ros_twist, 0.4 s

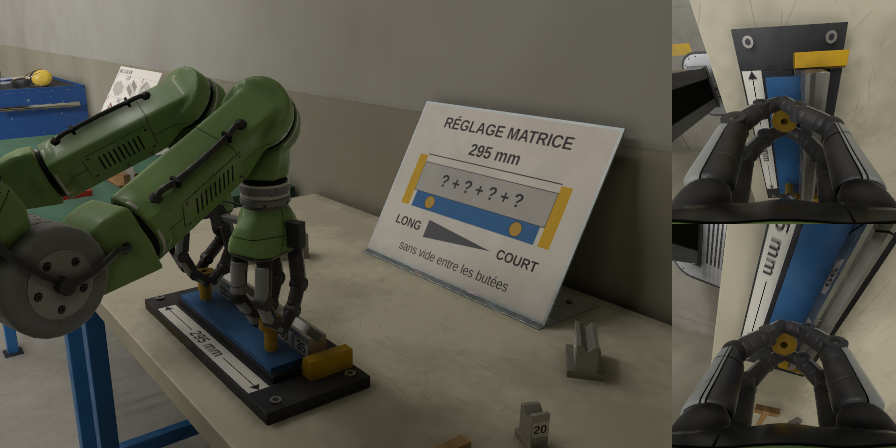R 449 -78 78, 0 0 -100, 92 39 0, 0, tips 20 -3 146, 18 6 146, -18 4 146, -18 -3 146. L 448 123 77, 0 0 -100, 100 -7 0, 0, tips 20 0 144, 18 -6 147, -18 -4 146, -18 7 146. Base. Camera 80 -773 441, 53 79 -29, 83 -56 -1

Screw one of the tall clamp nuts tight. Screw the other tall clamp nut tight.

right_twist: {linear: {x: 0.001, y: 0.001, z: 0.000}, angular: {x: -0.01, y: 0.01, z: -1.34}}
right_gripper: {position: 0.002}
right_thumb: {thumb_x: 0.002, thumb_y: -0.058, thumb_z: 0.017}
right_index: {index_x: 0.000, index_y: 0.065, index_z: 0.023}
right_middle: {middle_x: 0.000, middle_y: 0.068, middle_z: 0.024}
right_ring: {ring_x: 0.000, ring_y: -0.067, ring_z: 0.024}
left_twist: {linear: {x: 0.000, y: 0.000, z: 0.002}, angular: {x: 0.00, y: 0.01, z: -1.35}}
left_gripper: {position: 0.002}
left_thumb: {thumb_x: 0.003, thumb_y: 0.058, thumb_z: 0.017}
left_index: {index_x: 0.000, index_y: -0.069, index_z: 0.024}
left_middle: {middle_x: 0.000, middle_y: -0.068, middle_z: 0.023}
left_ring: {ring_x: 0.000, ring_y: 0.060, ring_z: 0.022}
cmd_vel: {linear: {x: 0.000, y: 0.000}, angular: {z: 0.000}}
